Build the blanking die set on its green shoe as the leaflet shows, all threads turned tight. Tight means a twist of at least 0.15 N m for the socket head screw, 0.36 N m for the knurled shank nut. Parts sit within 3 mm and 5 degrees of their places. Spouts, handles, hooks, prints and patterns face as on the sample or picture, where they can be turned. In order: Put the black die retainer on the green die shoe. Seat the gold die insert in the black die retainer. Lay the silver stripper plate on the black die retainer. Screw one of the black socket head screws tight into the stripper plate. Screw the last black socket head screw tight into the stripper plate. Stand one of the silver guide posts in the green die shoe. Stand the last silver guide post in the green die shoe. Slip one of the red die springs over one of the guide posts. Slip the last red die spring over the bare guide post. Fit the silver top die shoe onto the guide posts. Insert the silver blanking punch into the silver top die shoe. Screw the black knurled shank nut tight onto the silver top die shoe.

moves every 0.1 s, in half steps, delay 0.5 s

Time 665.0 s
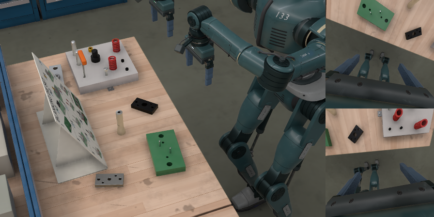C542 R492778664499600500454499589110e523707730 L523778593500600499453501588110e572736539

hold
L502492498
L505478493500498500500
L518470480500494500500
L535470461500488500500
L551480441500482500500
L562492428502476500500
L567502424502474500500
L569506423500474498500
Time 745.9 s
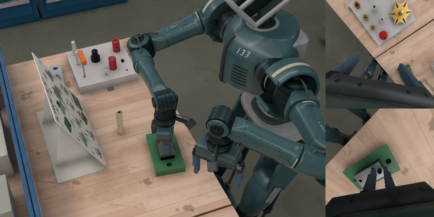C542 R493824552501600500498500400021e474773624 L530781483500600500412500548110e598750462

R500500500498390500500
R500500500498390502500
R500500500498390502500
R500500500500390500500
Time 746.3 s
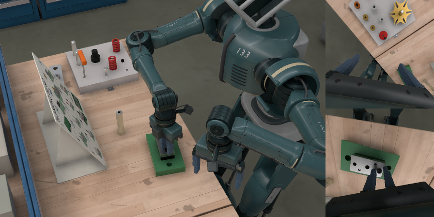C542 R493824552501600500572499430021e473769624 L530781483500600500412500548110e598750462

R500500500500388500500
R500500500498388500500
R500500500498390500500
R500500502498390500500
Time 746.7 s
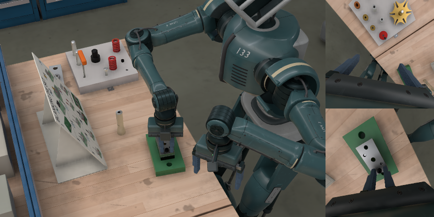C542 R493824552500600500600500504021e473767624 L530781483500600500412500548110e598750462

R500500500498390500500
R500500500498390500500
R500500500498390500500
R500500500498390500500
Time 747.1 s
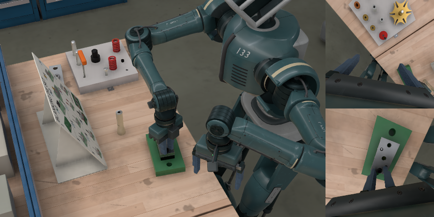C542 R493824552501600500565500576021e472764623 L530781483500600500412500548110e598750462

R500500500498390502500
R500500500498390502500
R500500500500388500500
R500500500500390500500
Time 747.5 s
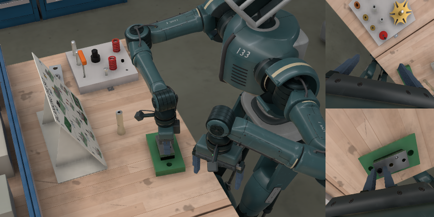C542 R493824552501600500489500599021e472763623 L530781483500600500412500548110e598750462

R500500500498390500500
R500500500498418500500
R498500500500462500500
hold
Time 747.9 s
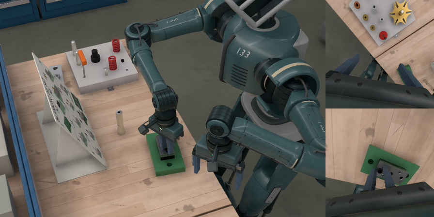C542 R493824552500600500420501560021e472761623 L530781483500600500412500548110e598750462

R500500500500500500479
hold
hold
hold
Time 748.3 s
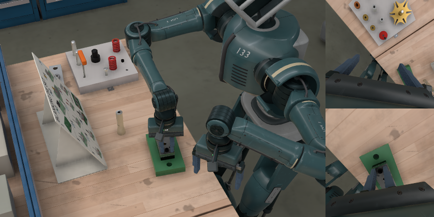C542 R493824552501600500400501497021e472760623 L530781483500600500412500548110e598750462

hold
R502500500500528500500
R502500500502572500500
R502500500502600500500
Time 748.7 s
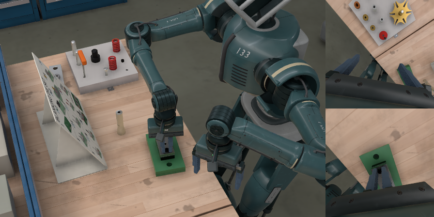C542 R493824552501600500400501496011e472760623 L530781483500600500412500548110e598750462

R502500500502610500500
R502500500502610500500
R502500500502610500500
R502500500504610498500
R502500500504610498500
